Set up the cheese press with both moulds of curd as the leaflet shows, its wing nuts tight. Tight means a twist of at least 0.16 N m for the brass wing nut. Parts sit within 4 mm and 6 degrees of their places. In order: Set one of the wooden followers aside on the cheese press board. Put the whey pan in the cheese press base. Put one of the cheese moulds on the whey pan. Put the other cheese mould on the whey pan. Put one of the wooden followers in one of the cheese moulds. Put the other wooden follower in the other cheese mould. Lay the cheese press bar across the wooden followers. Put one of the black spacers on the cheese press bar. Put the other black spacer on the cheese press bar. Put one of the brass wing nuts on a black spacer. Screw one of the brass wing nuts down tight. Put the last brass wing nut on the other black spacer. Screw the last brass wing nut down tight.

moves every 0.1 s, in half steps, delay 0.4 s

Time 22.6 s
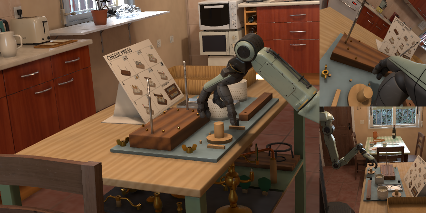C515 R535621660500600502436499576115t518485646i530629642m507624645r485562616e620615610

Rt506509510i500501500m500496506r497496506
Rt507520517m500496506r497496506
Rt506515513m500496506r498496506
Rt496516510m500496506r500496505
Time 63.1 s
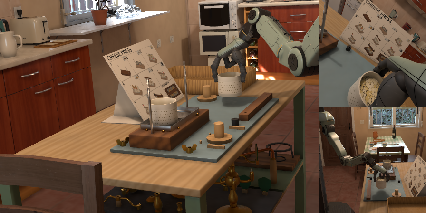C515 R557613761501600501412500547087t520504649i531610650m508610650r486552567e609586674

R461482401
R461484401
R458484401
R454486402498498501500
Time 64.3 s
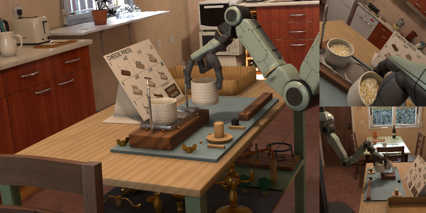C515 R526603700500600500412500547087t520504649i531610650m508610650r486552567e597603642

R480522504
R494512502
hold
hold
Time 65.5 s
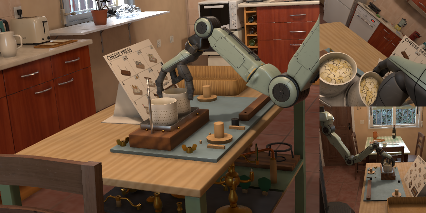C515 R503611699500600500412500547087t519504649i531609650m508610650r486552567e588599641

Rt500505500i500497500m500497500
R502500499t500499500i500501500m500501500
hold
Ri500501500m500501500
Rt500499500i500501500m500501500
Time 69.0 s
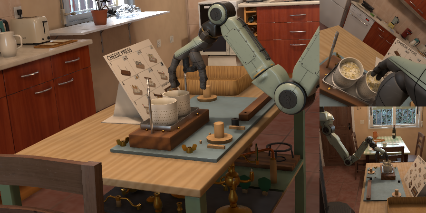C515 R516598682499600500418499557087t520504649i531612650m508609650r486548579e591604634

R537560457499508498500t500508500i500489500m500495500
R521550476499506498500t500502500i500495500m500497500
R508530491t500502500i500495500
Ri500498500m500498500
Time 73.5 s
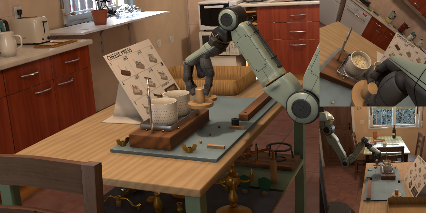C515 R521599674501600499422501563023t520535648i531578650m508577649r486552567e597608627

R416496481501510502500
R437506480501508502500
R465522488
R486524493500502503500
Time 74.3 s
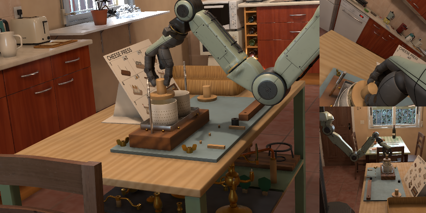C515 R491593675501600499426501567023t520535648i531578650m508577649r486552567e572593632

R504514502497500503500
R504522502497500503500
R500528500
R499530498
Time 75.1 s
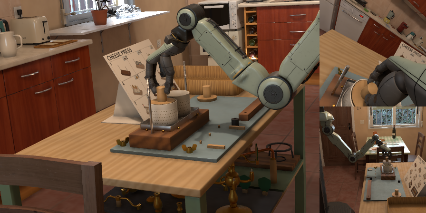C515 R491599675499600497426501568023t520535648i531578650m508577649r486552567e576596631

hold
Rt502511497i498493498m500495498
Rt501504499i499498499m500498499
Rt500499500i500501500m500501500
hold
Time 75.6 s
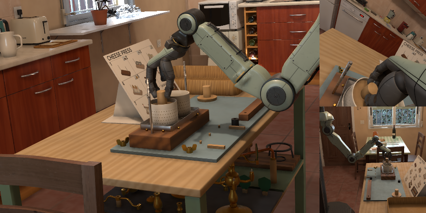C515 R491602675499600497426501568023t519535648i531578650m508577649r486552567e578598630

Rt500499500i500501500m500501500
Ri500501500m500501500
Rt500497500i500503500m500503500
Rt500493500i500507500m500507500r500498503
Rt500491500i500507500m500508500r500497507
Rt500494500r500497508
Rr500498507
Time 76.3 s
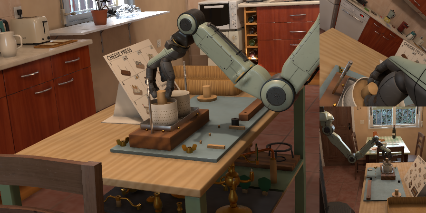C515 R491602675499600497426501568028t519533648i531581650m508580649r486552567e578598630

Rr500499505
R500496500r500500504
R500476500i499500500
R500454503
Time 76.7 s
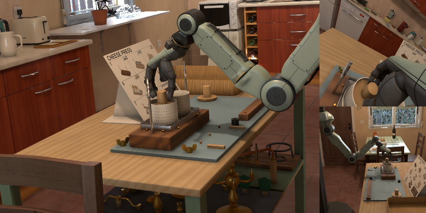C515 R491602675499600497426501568044t519525648i531588650m508588649r487549575e578598630

R503452519499502498500
R509460540
R517468568500504500500
R526474589501506502500
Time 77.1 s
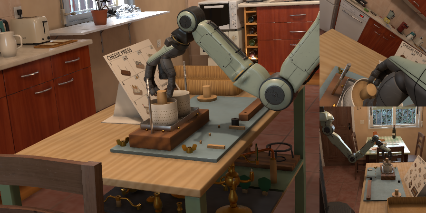C515 R491598675499600498426501567045t519524648i531588650m508588649r487548580e577597630

R535480597501506502500
R542484596501506502500
R550490590503506500500
R557492589504506502500
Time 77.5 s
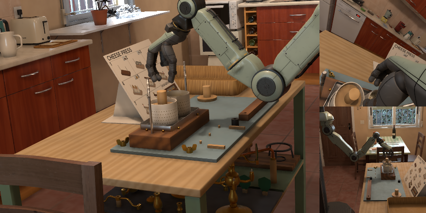C515 R494590686499600497428501569045t519524648i530588650m508588649r487548580e573592637

R563500586505508503500
R566506583505510503500
R561514582504510502500
R554522586505512503500
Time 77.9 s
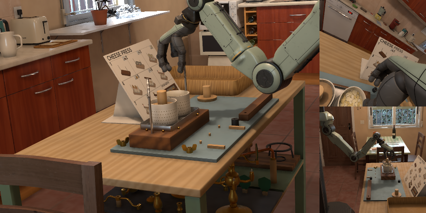C515 R504587707498600499431500572045t519524648i530588650m508588649r487548580e576589648

R547528589505514503500
R541532592507516502500
R534534593507516502500
R528536592507516502500
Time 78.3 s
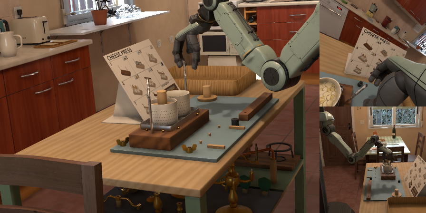C515 R517589726496600502436496577045t519524648i530588650m508588649r487548580e584589655

R525534595507516502500
R522534595507514502500
R519534598507514502500
R519534598507514502500
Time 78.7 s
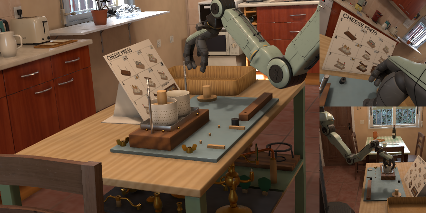C515 R526596747495600506446492584045t519524648i530588650m508588649r487548580e590589661

R518532596507514502500
R518532590504512502500
R516530579504512502500
R514526567504510502500
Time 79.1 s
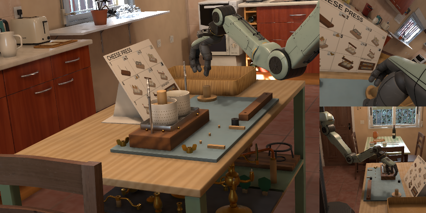C515 R531604768495599510455489589045t519524648i530588650m508588649r487548580e592584668

R509528559503508500500
R506532543503506500500
R504534526503504500500
R499522511
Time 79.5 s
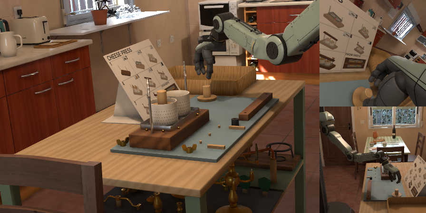C515 R535611787495599512464487592045t519524648i530588650m508588649r487548580e592574678

R497504503
hold
hold
hold
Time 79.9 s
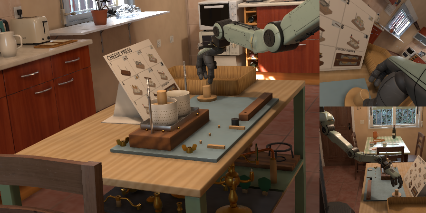C515 R537618796496599512467487594045t519524648i530588650m508588649r487548580e592564684

hold
R499520498
R499540498
R499546498501502502500
R498540501
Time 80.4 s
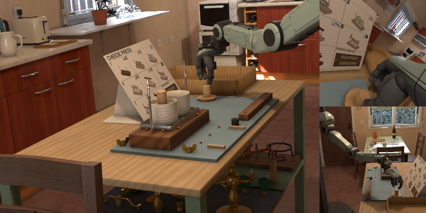C515 R537618796496599513467486593045t519524648i530588650m508588649r487548580e592564684

R499526498500500500500
hold
hold
hold
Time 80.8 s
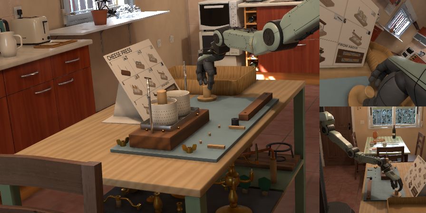C515 R537625796495599513468486594045t519524648i530588650m508588649r487548580e591564685

Rt500502500i500498500m500499500
Rt500505500i500495500m500496500
Ri500495500
Rt500504500i500495500m500496500
Rt500503500i500495500m500496500
Rt500503500i500495500m500496500
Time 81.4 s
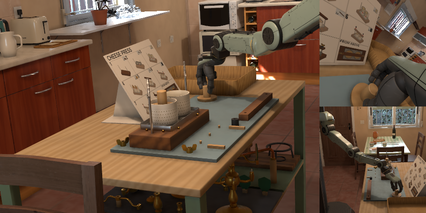C515 R536628796495599513468486594044t519525648i530588650m508588649r487548580e591563685

Rt500504500i500495500m500496501
Rt500504500i500494500m500496501
Rt500499500i500499500m500495500
Rm500494500
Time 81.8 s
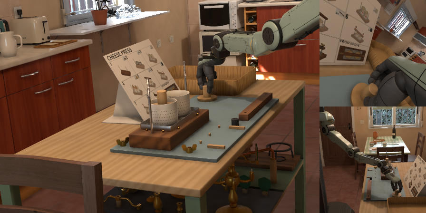C515 R536628796495599513468486594033t519530649i530581650m508583649r487548580e591563685

Rt501507499i500496499m500498499r500500499
Rt501514497i499493498m500497498r500500496
Rt501510498i500495499m500499498
Rt501510498i499495499m500497499r500500496
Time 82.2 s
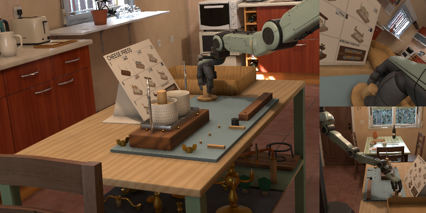C515 R536628796495599513468486594027t519531649i531577650m508577650r487548580e591563685

Rt501511497i499494498m500495498r500500497
Rt501512497i499493498r500500497
Rr500501497
R500496500r500501497
R500482500r500501497
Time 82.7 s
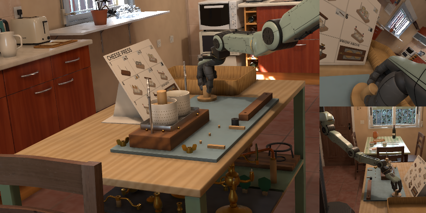C515 R536628796495599513468486594025t519533649i531576650m508578650r487548575e591563685

R500466497
R500458484r500501497
R496458469
R493462453t501514497i498492498m500494498r500501498
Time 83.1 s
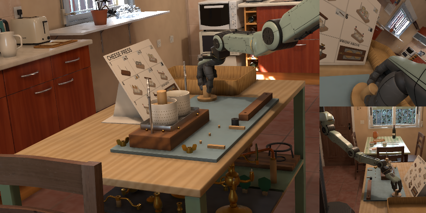C515 R536628796495599513468486594024t519533648i531576650m508577650r486549571e591563685

R492468440t502516496i498491497r500501499
R493472434m500493498
R491470426
R491468417
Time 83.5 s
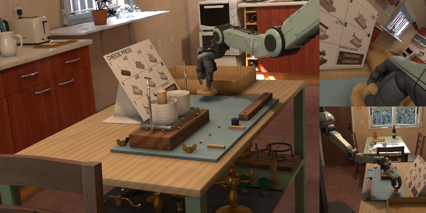C515 R536620792495599514468485594024t519533648i531576650m508577650r486550568e592570681

R490466410
R489464406
R488462401
R489462400
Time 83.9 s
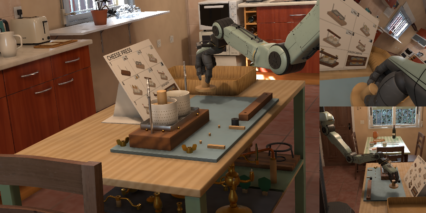C515 R534613778495599514468485594024t519533648i531575650m508577650r486551567e593582671

R489462400497502500500
R489464400
R489466400
R489466400
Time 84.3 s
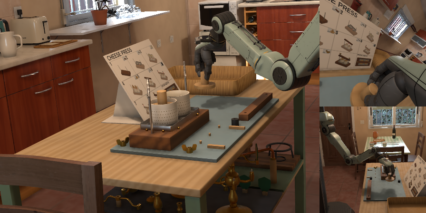C515 R532605757495599514468485593024t519533648i531575650m508577650r486551567e593592659

R489466400497502497500
R488466399
R481468400
R468472403
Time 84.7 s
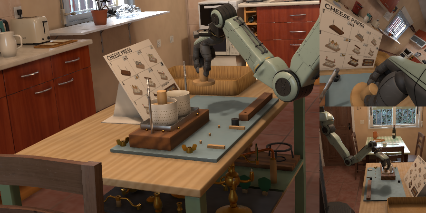C515 R530597735494599514469485594024t519533648i531575650m508577650r486551567e592598649

R444482421
R420494443497500500500
R409506466
R412514485
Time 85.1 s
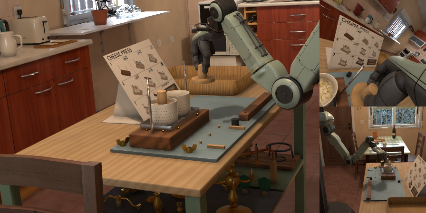C515 R527590713495599514470485594024t519533648i531575650m508577650r486551567e589600640

R435524493
R465530496
R487522501
R496510501
